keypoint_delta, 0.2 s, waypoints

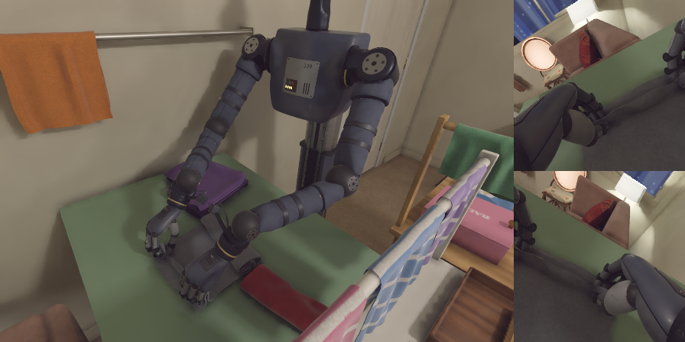R -248 624 543, 6 97 -23, -72 -12 -68, 3, tips 16 43 121, 21 61 124, 4 62 124, -13 60 122, -27 61 109. L -143 623 429, -23 97 7, 72 13 68, 7, tips 16 -38 123, 21 -59 124, 4 -61 125, -12 -57 122, -28 -59 109. Base. Camera 1441, 1 53 85, 100 -3 0

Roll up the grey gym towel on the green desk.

R500501500504500503497499497t499497501i500499500m500498499r500498500l500499500 L500501500503501503497500497t499502501i500499500m500501500r500502500l500501500
